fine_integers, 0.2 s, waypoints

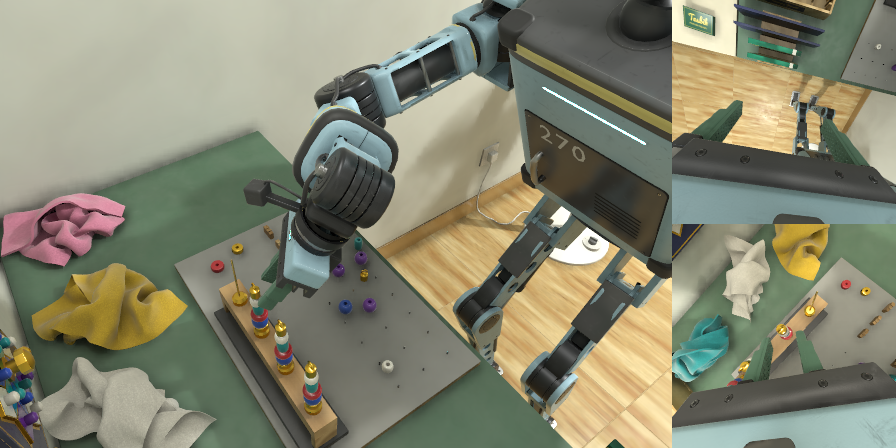R 652 -89 186, 42 -29 -86, -57 -82 0, 34. L 356 325 352, 0 0 -100, 0 -100 0, 110. Base. Camera 821 311 743, -40 -57 -72, -82 57 0
65213,-8854,18552,27523,-8612,7609,3368,35615,32525,35224,31406,-21,-12,11000,0,0,0

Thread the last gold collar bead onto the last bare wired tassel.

63160,-9669,17824,27854,-7910,7698,3368,35606,32480,35229,31408,-20,-10,11000,-5,-16,-1
